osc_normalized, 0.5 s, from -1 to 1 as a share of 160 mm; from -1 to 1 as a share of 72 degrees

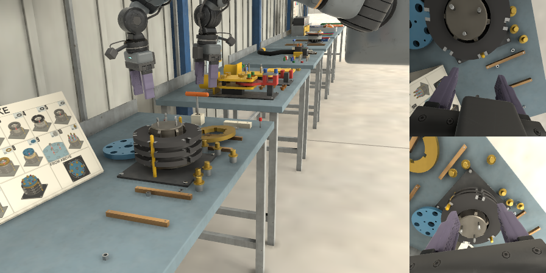R 518 92 280, 4 6 -100, -87 50 0, 64. L 631 288 280, -4 -6 -100, -87 50 0, 64. Base. Camera -40 1253 523, 42 -85 -32, -90 -43 -3

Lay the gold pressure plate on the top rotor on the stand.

[0.000, 0.000, 0.000, 0.000, 0.000, 0.000, -0.36, 0.000, 0.000, 0.000, 0.000, 0.000, 0.000, -0.36, -0.033, -0.629, -0.208]
